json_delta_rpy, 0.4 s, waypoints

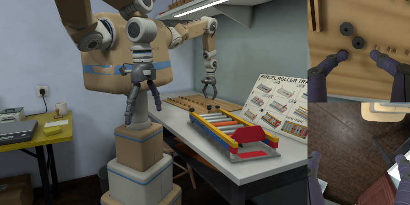R 270 -276 245, 0 0 -100, 0 100 0, 126, tips 0 -74 146, 0 74 147. L 110 661 89, 0 0 -100, -96 27 0, 38, tips 0 28 146, 0 -27 147. Base. Camera 650 -746 428, -58 78 -24, 81 59 -3

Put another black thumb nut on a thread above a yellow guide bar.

{"right": {"position": {"x": -0.1, "y": 0.2, "z": 0.1}, "index": {"index_x": 0.0, "index_y": -0.1, "index_z": 0.0}}, "left": {"position": {"x": 1.5, "y": -0.6, "z": -56.8}, "rotation": {"roll": 0.0, "pitch": 0.0, "yaw": -0.2}, "thumb": {"thumb_x": 0.0, "thumb_y": -0.1, "thumb_z": 0.0}, "index": {"index_x": 0.0, "index_y": -0.2, "index_z": 0.0}}, "base": {"forward": -0.1, "left": 0.1, "turn_left": 0.0}}
